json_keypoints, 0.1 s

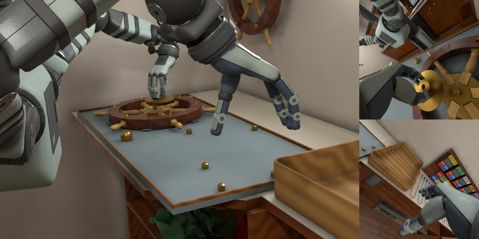R 441 -409 241, 0 1 -100, 100 7 0, 81, tips 13 -10 103, 18 89 104, 3 90 105, -11 90 102. L 390 458 97, 0 -1 -100, 58 82 0, 26, tips 13 -19 104, 20 -57 105, 4 -57 105, -8 -35 47. Base. Camera 267 -1051 438, 11 96 -27, 99 -14 -7
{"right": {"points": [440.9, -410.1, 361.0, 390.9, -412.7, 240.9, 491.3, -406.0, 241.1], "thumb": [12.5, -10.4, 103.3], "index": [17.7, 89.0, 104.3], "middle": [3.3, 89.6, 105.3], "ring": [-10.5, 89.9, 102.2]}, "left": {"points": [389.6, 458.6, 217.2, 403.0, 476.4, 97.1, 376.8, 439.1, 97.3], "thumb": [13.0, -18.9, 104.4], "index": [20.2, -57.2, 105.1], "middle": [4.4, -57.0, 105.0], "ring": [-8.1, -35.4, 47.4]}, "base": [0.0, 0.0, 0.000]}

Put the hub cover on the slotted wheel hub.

{"right": {"points": [441.0, -410.1, 361.1, 390.9, -412.5, 241.0, 491.2, -405.9, 241.1]}, "left": {"points": [380.1, 502.5, 217.5, 389.0, 515.0, 97.6, 371.3, 489.9, 97.5], "thumb": [14.6, -36.4, 100.1], "index": [18.9, -47.9, 102.4], "middle": [4.4, -49.3, 102.1], "ring": [-8.1, -35.5, 47.3]}, "base": [0.0, -0.1, 0.000]}
